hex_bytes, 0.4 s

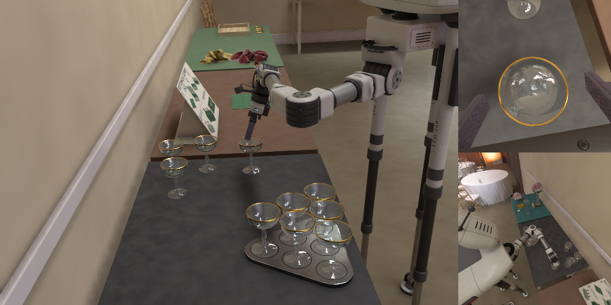R 39 661 1581, -31 95 4, 14 1 99, 110. Base. Camera 826, -2 43 90, 100 6 0

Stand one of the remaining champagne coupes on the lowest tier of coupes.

7B77CC8DD800800800000800800800
